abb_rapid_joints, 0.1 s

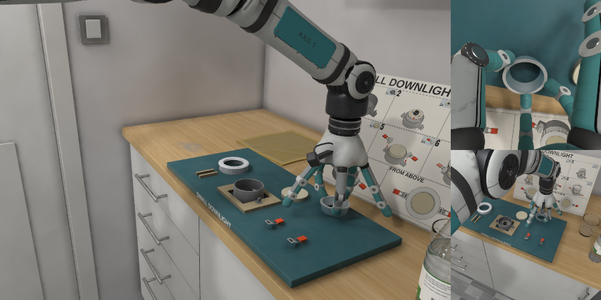R joints -4 74 47 0 59 -55, 778 50 48, 0 0 -100, 51 86 0, 55, tips 0 -36 146, 96 -31 142, 20 28 147, -21 29 146, -97 -31 142. Torso joints 851. Camera 305 -540 426, 34 87 -35, 93 -36 1
MoveAbsJ [-3.9,74.2,46.9,0.3,58.8,-55.4], vmax, fine, tool0;
g_MoveTo 54.9;
Set_thumb [0.0,-35.8,146.2];
Set_index [95.8,-31.3,142.3];
Set_middle [20.1,28.2,146.6];
Set_ring [-21.0,29.1,146.1];
Set_little [-96.7,-31.2,142.2];
Set_torso [851.3];

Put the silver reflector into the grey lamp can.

MoveAbsJ [-5.0,69.0,53.7,0.2,57.3,-47.6], vmax, fine, tool0;
g_MoveTo 39.9;
Set_thumb [0.0,-27.0,143.4];
Set_index [93.9,-31.1,143.3];
Set_middle [15.8,20.9,144.3];
Set_ring [-18.1,24.9,144.4];
Set_little [-100.0,-31.9,139.7];
